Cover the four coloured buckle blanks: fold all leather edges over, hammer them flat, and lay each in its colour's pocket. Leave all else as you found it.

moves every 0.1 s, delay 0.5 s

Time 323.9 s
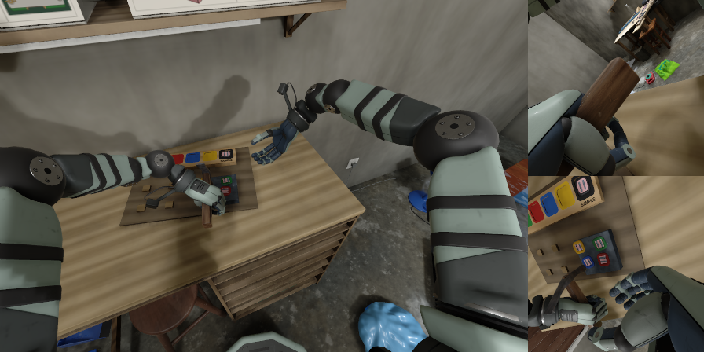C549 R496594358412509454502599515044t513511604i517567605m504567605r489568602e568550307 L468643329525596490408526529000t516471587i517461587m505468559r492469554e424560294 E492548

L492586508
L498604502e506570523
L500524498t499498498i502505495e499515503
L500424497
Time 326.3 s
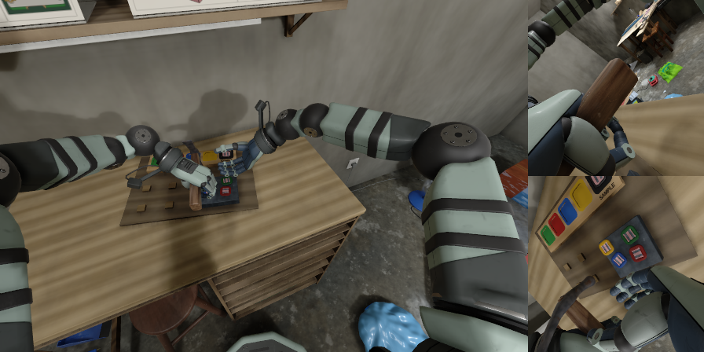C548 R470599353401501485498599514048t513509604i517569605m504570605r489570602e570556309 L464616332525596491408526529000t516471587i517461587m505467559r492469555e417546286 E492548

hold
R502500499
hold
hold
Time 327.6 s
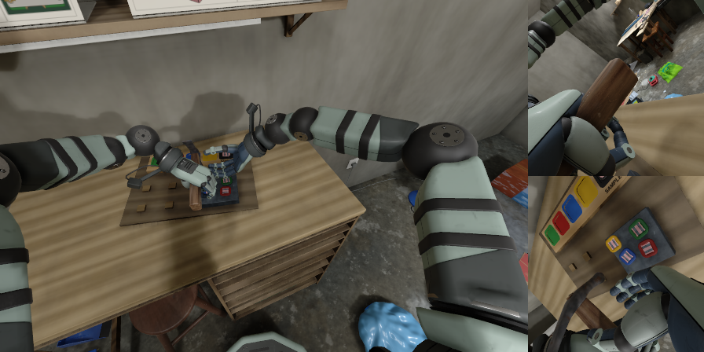C548 R462599352401501485498599514048t513509604i517569605m504570605r489570602e565557311 L464616332525596491408526529000t516471587i517461587m505467559r492469555e417546286 E492548

R501499499
Rt500504500i500496500m500497500r500497500
Rt500506500i500495500m500495500r500495500
Ri500495500
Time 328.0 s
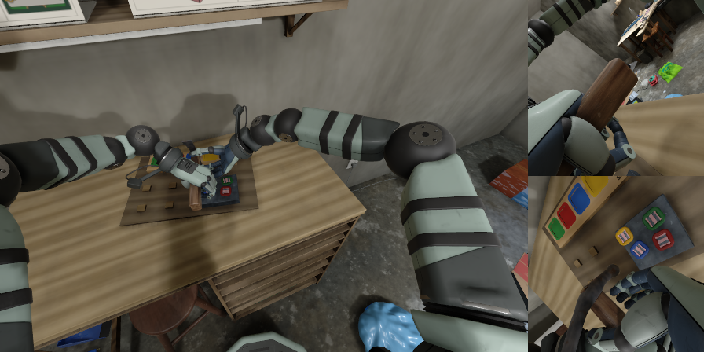C548 R457599352401501485498599514048t513509604i517569605m504570605r489570602e560557312 L464616332525596491408526529000t516471586i517461587m505467559r492469555e417546286 E492548

Rt500504500i500495500m500495500r500495500 Lt500498499
Rt500504500i500496500m500495500r500495500
Ri500495500r500495500
Rt500504500i500496500m500496500r500495500
Rt500503500i500496500m500496500r500496500
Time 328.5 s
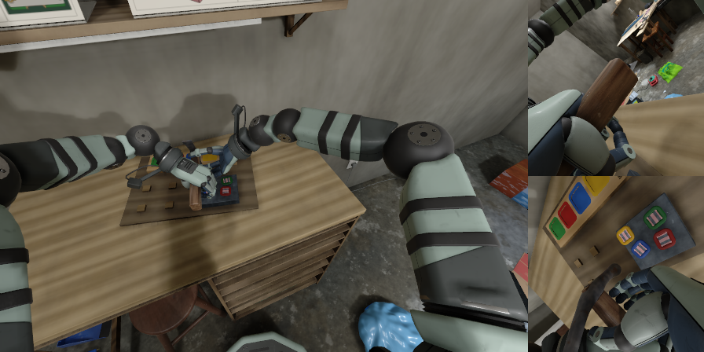C548 R457599352401501485498599514039t513514604i517565605m504566605r489566602e560557312 L464616332525596491408526529000t516471586i517461587m505467559r492469555e417546286 E492548

Rt500504500i500496500m500496500r500496500
Rt500504500i500496500m500496500r500496500
Rt500504500i500496500m500496500r500496500
Rt500504500i500496500m500496500r500496500
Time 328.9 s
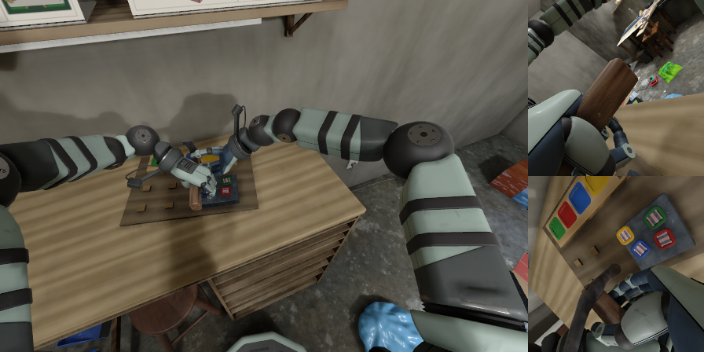C548 R457599352401501485498599514029t513518604i517559605m504560605r489559602e560557312 L464616332525596491408526529000t516470586i517461587m505467559r492469555e417546286 E492548

Rt500504500i500495500m500496500r500501500
Rt499500500i501500500m499500500r501500500
Rt501514496i500493498m500497499r500498499
Rt503528489i500485494m500493497r500496499 Li502505496
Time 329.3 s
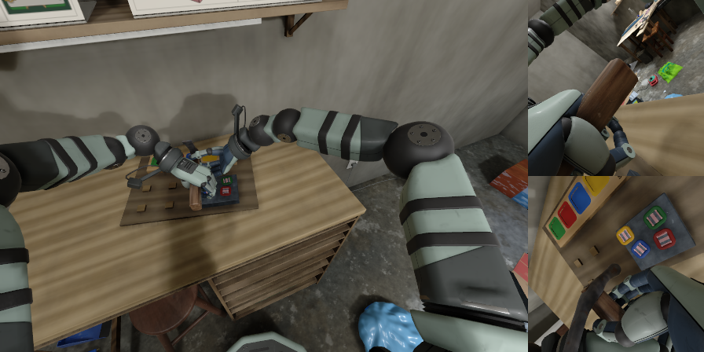C548 R457599352401501485498599514021t513522604i517555605m504556605r489556602e560557311 L464616332525596491408526529000t516470586i517461587m505467559r492469555e417546286 E492548

Rt505536481i499479490m501489495r500495498
Rt504534482r501495498
Rt504534482i499478490m500488495
Rm500488495 Lt499499499
Rr500495499
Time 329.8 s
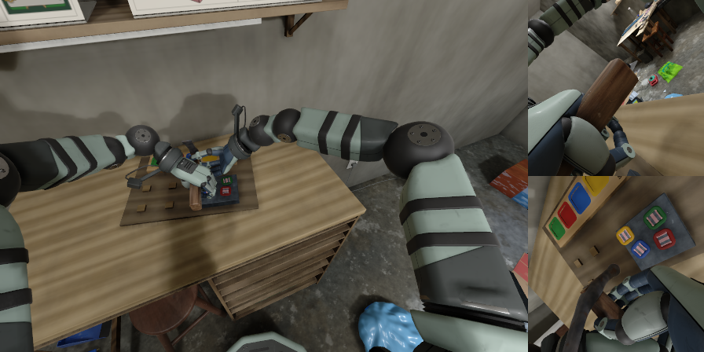C548 R457599352401501485498599514017t513525604i518554605m503555605r489555602e560557312 L464616332525596491408526529000t516470586i517461587m505467559r492469555e417546286 E492548

hold
hold
Li501503499m500500498
Lt500505507i499493511m500501505r500501501
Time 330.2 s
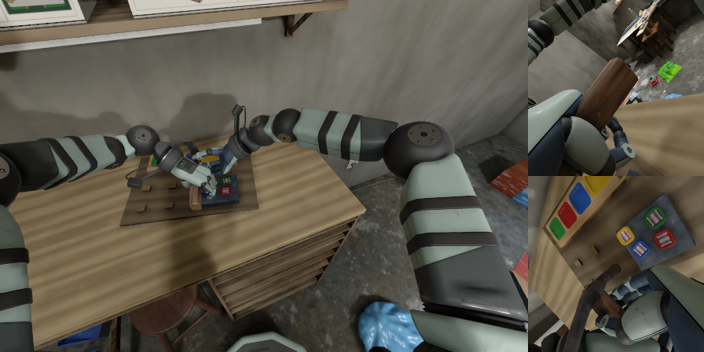C548 R457599352401501485499599515015t512526604i514553605m503554605r490555601e560557311 L464616332525596491408526529000t516470586i517461587m505467559r492469555e417546286 E492548

Lt500519516i496472520m499489530r500501517
Lt495535517i498454516m498461544r497475543
Lt496534510i502455504m498449538r498446544
Lt496523501m499458518r498446528
Ri503476490 Lt500510498i503488496
Lt500505498i501496499m500487499r500487499
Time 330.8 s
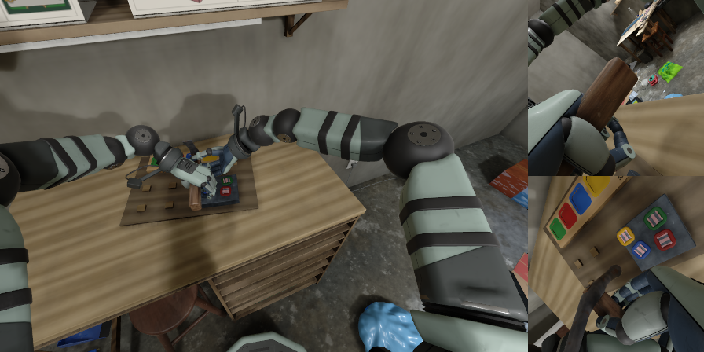C548 R457599352401501485499599515015t512526604i513554605m503554605r489555602e560557312 L464615332525597492408526529000t516473590i516458593m505468562r492469556e417546286 E492548

Li501499500r500492499
Rt503533483i499477490r500494498 Lt500501500i500501501r500494499
R501498499 Lt500499501
Lt501498501i500502501
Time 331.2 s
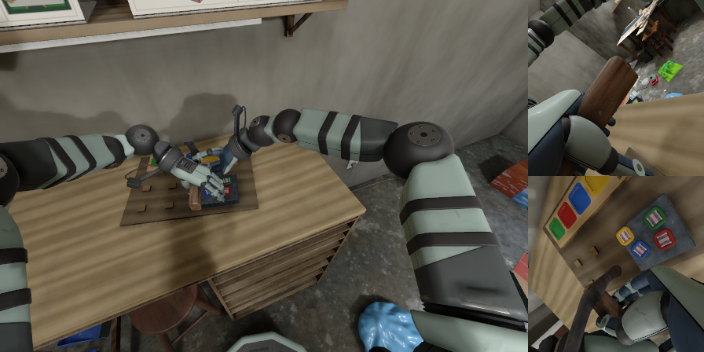C548 R457599352401501485498599515015t512526604i514554605m503554605r489555602e560557312 L464615332525597492408526529081t512510603i517410604m503420606r489421604e417545286 E492548

hold
L499494499t500497501
L496483500
L493470501t499497500i500501500
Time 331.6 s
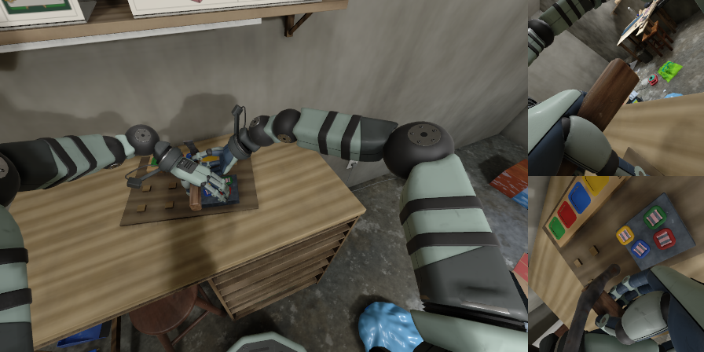C548 R457599352401501485498599514015t513526604i516554605m503555605r489555602e560557311 L464615332525597492408526529081t513514602i517408603m503411605r489411602e417546286 E492548

Ri503476489m501488495r501496499 L491461501t500499500
L488459502500499500500i500501500
L483462502500497499500
L479473502500493498500
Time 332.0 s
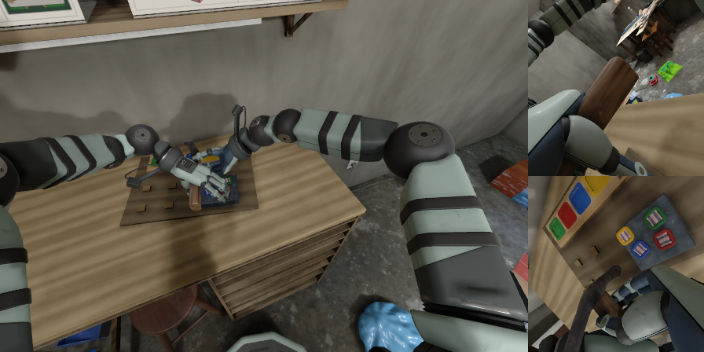C548 R457599352401501485498599515015t513526604i514554605m503554605r489554601e560557311 L463612333525597492408526529081t513511603i517410604m503411605r489410602e416545285 E492548

Rt500533482 L479487501500488497500t500501500
L479498501500484497500
L477503501501483496500
L475506501501483496500
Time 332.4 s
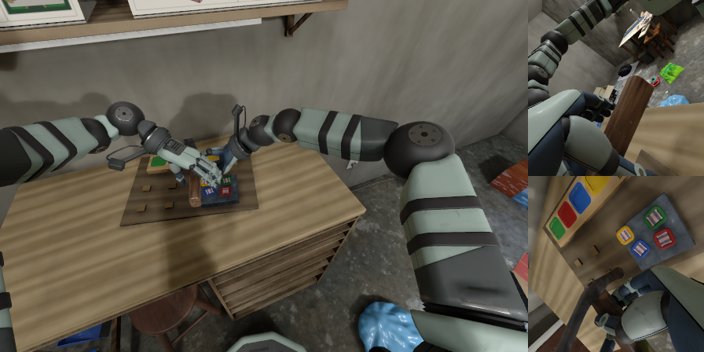C548 R457599352401501485498599514015t515526604i515554605m503553605r490553601e560557312 L459598334525597492408526528081t513510603i517411604m503411605r489410602e410542281 E492548

L475507501501483496500
L475507501500482496500
L475506501500482496500
Rt500533483 L475506501501483497500
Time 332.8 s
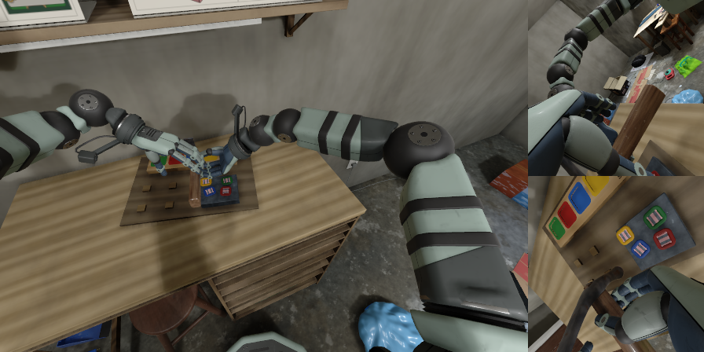C548 R457599352401501485498599514015t514526604i516554605m503554605r490553602e560557312 L450593336530595497405530511081t513511603i517411604m503411605r489410602e404540274 E492548

L476506501501483497500
L476506501501483496500
L477506501500483496500
L482505501500487498500
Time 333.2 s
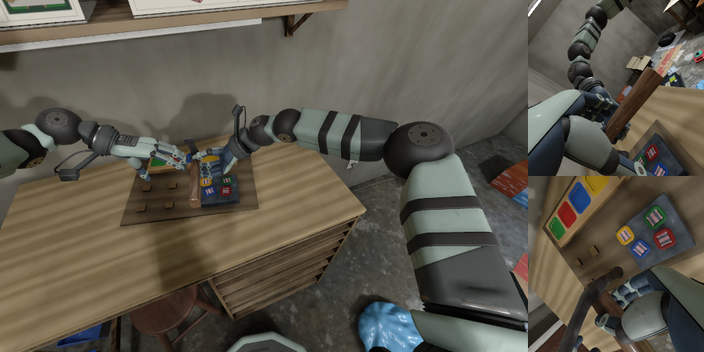C548 R457599352401501485498599514015t514526604i516554605m503554605r490553602e560557312 L439597337535593506408536487081t513511603i517411604m503411605r489410602e398539267 E492548

L493501500500494499500
Rt499533483
L502499499
hold
